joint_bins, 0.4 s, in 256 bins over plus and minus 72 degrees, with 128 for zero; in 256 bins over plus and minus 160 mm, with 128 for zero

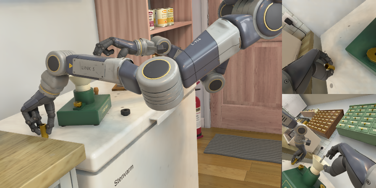R joints 36 26 -58 111 20 -31 6, 558 -13 1038, 70 43 -57, 49 30 82, 27, tips 15 26 124, 23 68 125, 6 67 125, -10 40 66, -22 39 59. L joints 30 69 -67 56 53 -59 12, 695 206 877, 0 0 -100, -98 19 0, 13, tips 15 -32 124, 24 -59 125, 6 -61 125, -10 -43 56, -22 -42 51. Torso joints 543. Base. Camera 240 1001 1208, 18 -95 -27, -98 -16 -8

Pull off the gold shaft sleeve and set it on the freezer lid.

128 128 128 128 128 128 128 71 128 128 128 128 128 128 128 128 128 128 128 128 128 128 128 128 128 128 128 128 128 128 0 128 128 128 128 128 128 128 128 128 128 128 128 128 128 128 128 128 128 128
